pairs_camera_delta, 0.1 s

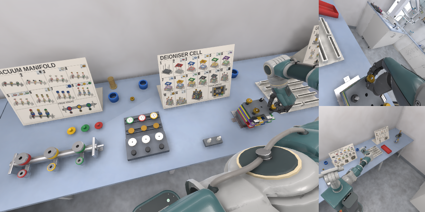R 554 5 705, 1 56 83, 69 59 -41, 16, tips 15 29 124, 24 60 125, 6 60 125, -10 43 56, -22 42 51. Base. Head -27 55. Camera 714, 0 -57 -82

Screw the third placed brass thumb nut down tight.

position x=+1 y=+0 z=+0 rotation rx=+0.0 ry=+0.1 rz=+0.2 grip=-16 thumb thumb_x=+10 thumb_y=+26 thumb_z=-10 index index_x=-3 index_y=-13 index_z=-5 middle middle_x=-1 middle_y=-12 middle_z=-6 ring ring_x=+0 ring_y=+0 ring_z=+0 little little_x=+0 little_y=+0 little_z=+0 | base forward=+0 left=+0 turn_left=+0.0
